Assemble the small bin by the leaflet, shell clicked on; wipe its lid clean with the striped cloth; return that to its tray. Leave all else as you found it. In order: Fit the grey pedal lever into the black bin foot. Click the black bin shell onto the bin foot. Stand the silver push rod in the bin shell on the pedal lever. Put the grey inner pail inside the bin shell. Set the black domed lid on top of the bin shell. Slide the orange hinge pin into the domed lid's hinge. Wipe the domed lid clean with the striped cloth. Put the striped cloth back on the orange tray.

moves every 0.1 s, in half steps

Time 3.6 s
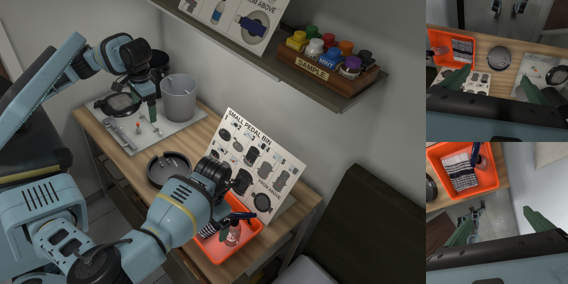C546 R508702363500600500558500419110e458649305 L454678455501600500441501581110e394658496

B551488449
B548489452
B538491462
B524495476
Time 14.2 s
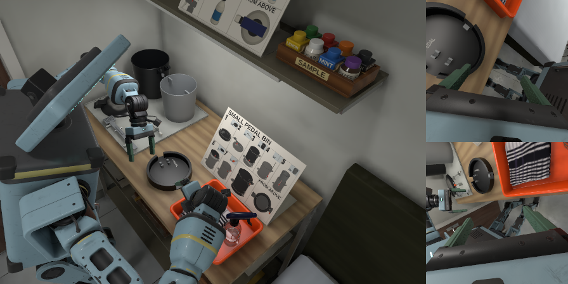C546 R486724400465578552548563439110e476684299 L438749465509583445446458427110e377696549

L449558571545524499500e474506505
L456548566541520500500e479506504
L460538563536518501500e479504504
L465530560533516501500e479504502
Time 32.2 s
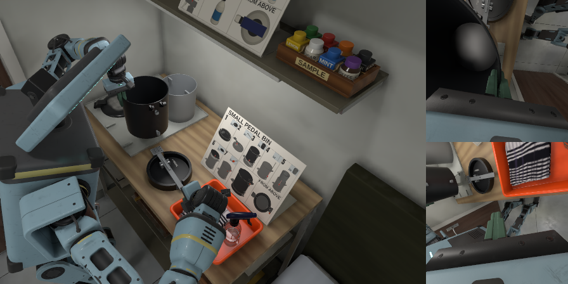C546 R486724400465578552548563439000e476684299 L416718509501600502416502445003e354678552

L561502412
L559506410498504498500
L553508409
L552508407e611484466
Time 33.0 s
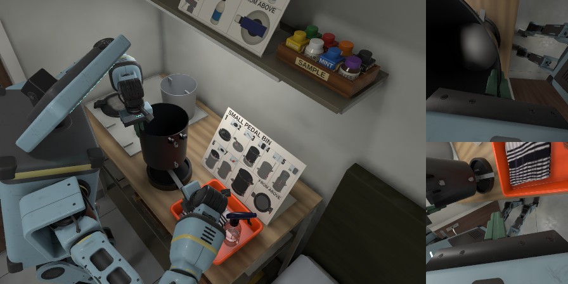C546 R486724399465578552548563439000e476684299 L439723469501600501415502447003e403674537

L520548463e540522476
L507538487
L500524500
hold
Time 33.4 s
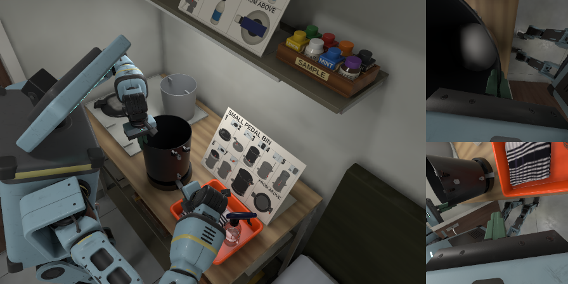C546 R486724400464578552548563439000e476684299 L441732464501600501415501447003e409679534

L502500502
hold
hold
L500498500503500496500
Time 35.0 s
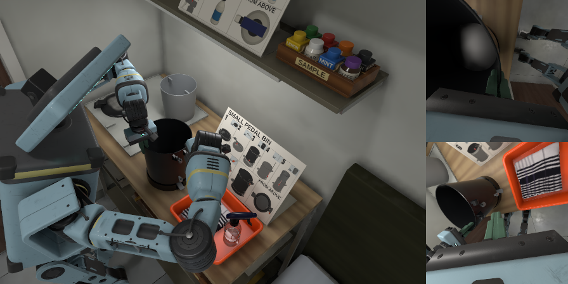C546 R490717435479591535544541420000e496672338 L442738464503600503415504447003e409682534

R502490598481510492500e509462624
R498492600482510490500e498464626
R494498599482510490500e489474631
R490502598482510490500e477478630
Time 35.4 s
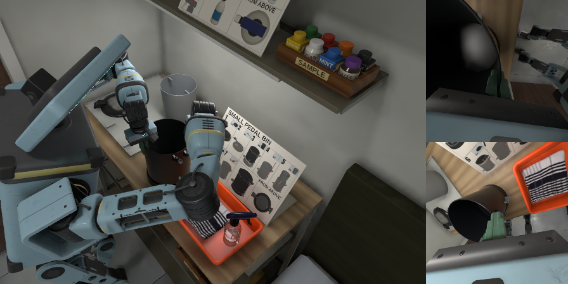C546 R490715456488597522540525412000e497664366 L442739464503600503415504447003e409682534

R488506598481510492500e465480630
R484510599481510492500e455492632
R482514596481510492500e444504631
R483514592484510490500
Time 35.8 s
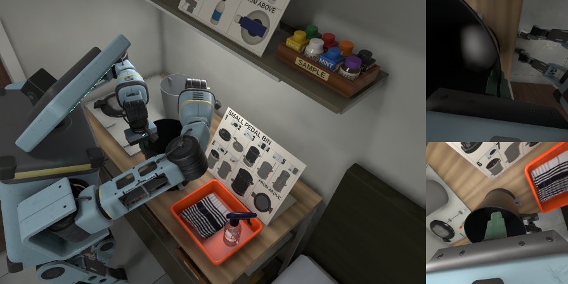C546 R487717478495600508534510406000e487662395 L442738464503600503415504447003e409682534

R485520583484510490500
R490530557489506494500
R496538530495502497500
R500540508
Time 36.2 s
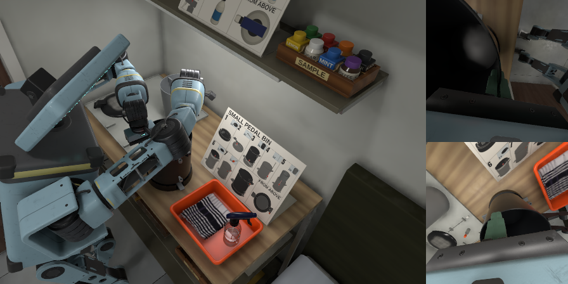C546 R485722491500600500529500404000e476668414 L442738465503600503415504447003e409682534

R500532502
R500522500 L500500500
R500516500 L500504500
R500522500 L500508500
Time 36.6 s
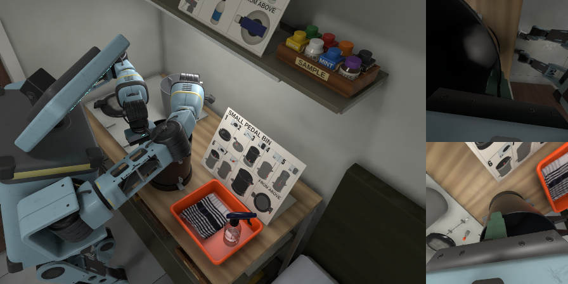C546 R484726491500600500529500404000e476670414 L442739464503600502415504447003e409682534

R502524498 L500508500
L502508500
hold
hold
R504502499 L502502500
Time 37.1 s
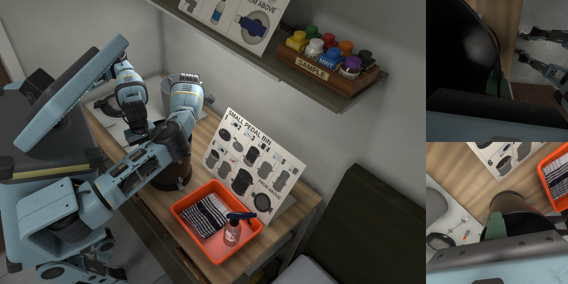C546 R484726491500600500529500404000e476670414 L442739464504600502415504447003e409683534

R505480495e499478494 L502498500
R510452473504498501500e522460462 L502494500
R511434447512496502500 L502488500
R514452421515494505500 L502486498
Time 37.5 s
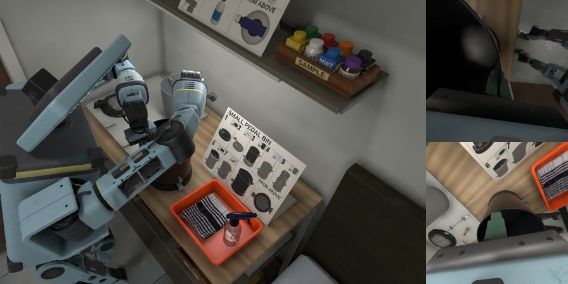C546 R486718486499600503530504405000e481664406 L442739465503600502415503447003e409682534

R517476406517490508500 L502484498
R517492399518490510500e562496366 L500486500
R515494399518490510500e549500363 L500486502
R511494398518490510500
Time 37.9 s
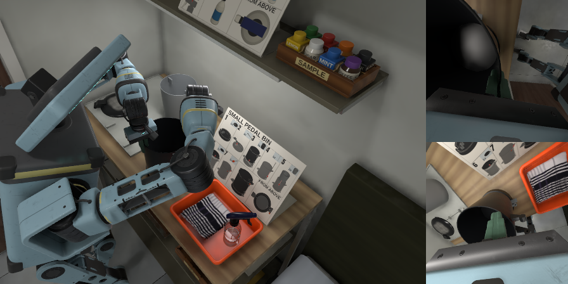C546 R489715465493598517536518409000e494661378 L442736464503600502415503447003e409681534

R507500397518490510500 L500492500
R501504396519488508500
R497508395519488508500 L502494500503500495500
R491512396516490510500e492532370
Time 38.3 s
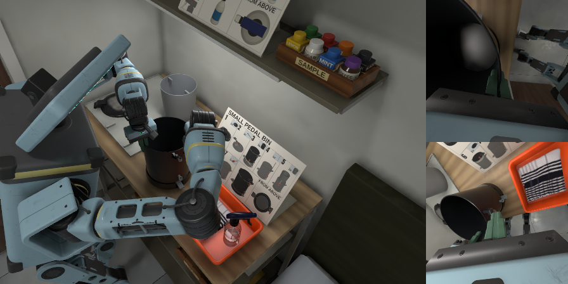C546 R490715442485594530542533416000e497668348 L442735464503600502415504447003e409680534

R484514399516490510500e481532376
R480516400516490510500e471538375
R480520400517490508500e460542379
R478518399519490508500e445538380
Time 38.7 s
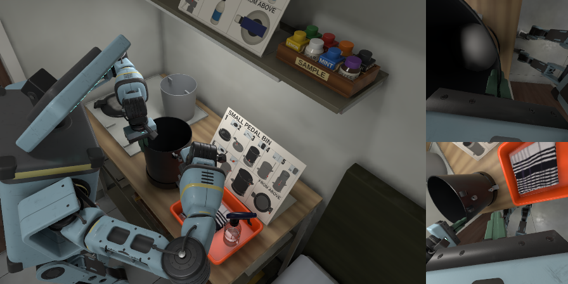C546 R486718423477589539545545423000e491676321 L442736464503600502415504447003e409681534

R475520401519490508500e435538389
R477520403517490508500
R480518410515490507500
R485512432511492506500
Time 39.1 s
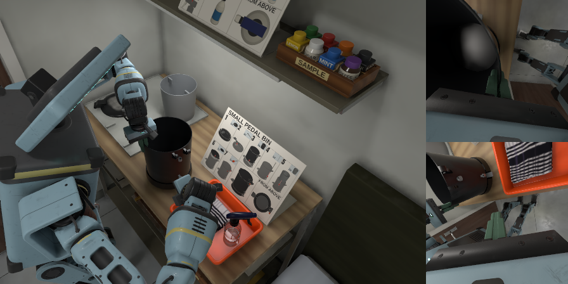C546 R481723400468580550548559435000e475683298 L442736464503600502415504447003e409680534

R488508457507496506500
R494504478
R498502491
hold
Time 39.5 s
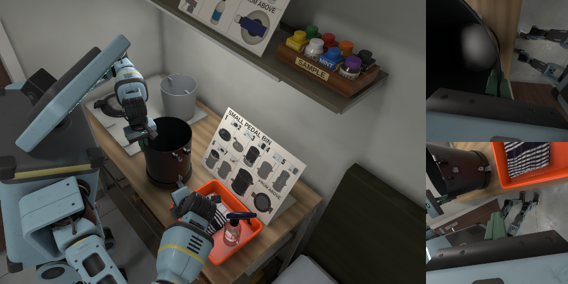C546 R479724394465578553548563438000e469685293 L442735464503600503415504447003e409680534

R500502500500498500500
hold
hold
hold
L502504500
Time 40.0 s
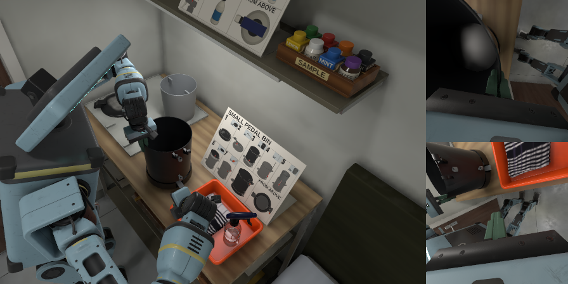C546 R479724394465578552548563439000e469685293 L442736464503600503415504447003e409680534

L502510500
L500512500
L500510500
hold
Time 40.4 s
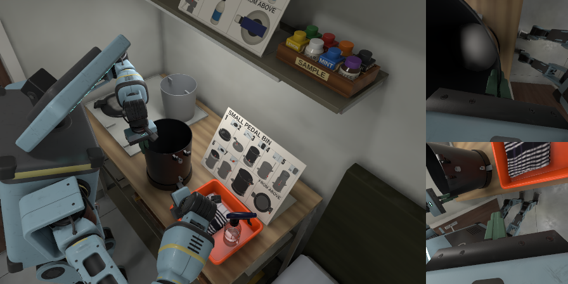C546 R479724394465578552548563439000e469685293 L442739464504600503415504447003e409682534

hold
hold
hold
L500500500500500500523
hold
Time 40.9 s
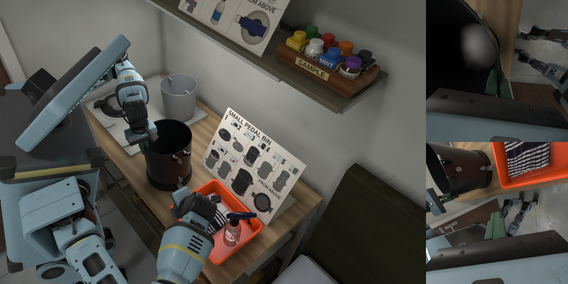C546 R479724394465578552548563439000e469685293 L442739464503600502415504447011e409683534

hold
hold
hold
hold
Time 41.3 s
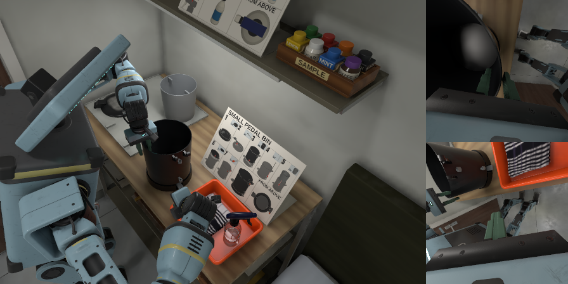C546 R479724394465578552548563439000e469685293 L442739464503600502415504447026e409683534

L500480500500500500508
L500458502
L501436515
L501430533502498500500
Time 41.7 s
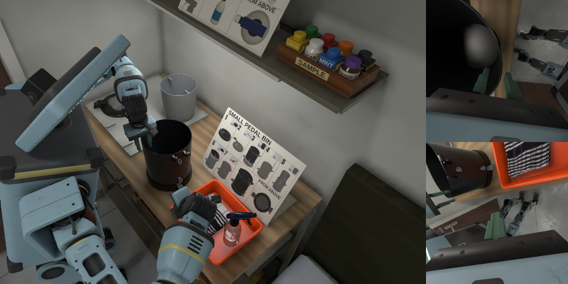C546 R479724394465578552548563439000e469685293 L442731466503600502415504447034e408678534

L502450562505498503500e458468526
R500500500 L502480588507496507500
L502496600507496507500
L501500604507496506500
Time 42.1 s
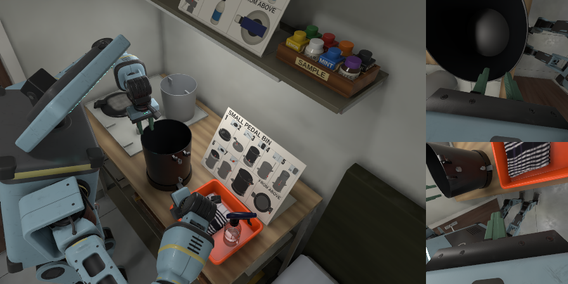C546 R479724394465578552548563439000e469685293 L443724483499600506416503445034e397675541

L501500604507496506500
L501502602507494507500
L504508601507494507500
L506516599509496506500e462504515
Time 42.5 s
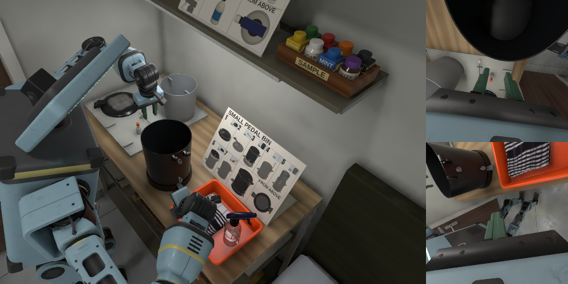C546 R479724394465578552548563439000e469685293 L443724502495599510418501442034e386677547

L505534593509496506500e471508510
L507550585509494506500
L508568571509494508500
L509580555509494508500
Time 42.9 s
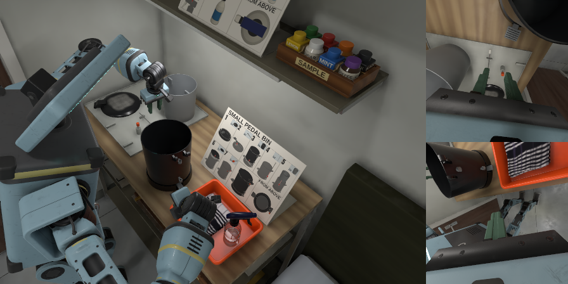C546 R479724394465578552548563439000e469685293 L444735524488598516421500439034e381681548

L510590539509496506500
L510596529507496506500
L510594522507496506500
L508584520507496506500
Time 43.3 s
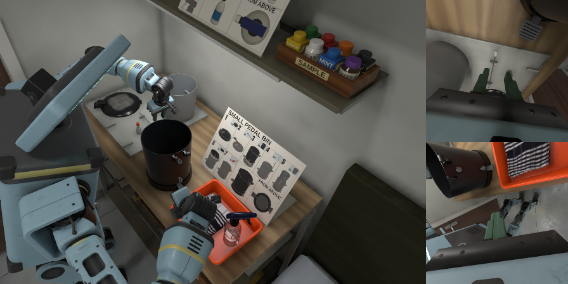C546 R479724394465578552548563439000e469685293 L446755531482596521423499436034e385690547

L507566516505496503500
L506542509e511512494
L501520504502500500500
L500508500
